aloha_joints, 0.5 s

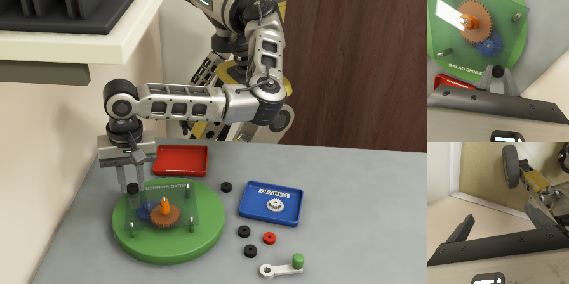R joints -42 9 -1 83 9 -41 0, 42 -271 459, 0 0 -100, 0 100 0, 110. L joints 66 59 -54 78 -105 101 -92, 486 425 915, 0 0 -100, 97 -26 0, 24. Torso joints 377. Base. Camera 661 1136 1532, -37 -73 -58, -89 45 0
[1.149, 1.035, -0.951, 1.355, -1.837, 1.767, -1.607, 0.22, -0.731, 0.161, -0.024, 1.445, 0.162, -0.713, 0.004, 1.00, 0.377, 0.000, 0.000, 0.000]

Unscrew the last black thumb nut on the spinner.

[1.112, 1.015, -0.885, 1.348, -1.870, 1.794, -0.481, 0.00, -0.730, 0.162, -0.024, 1.446, 0.162, -0.714, 0.004, 1.00, 0.377, 0.000, 0.000, 0.000]
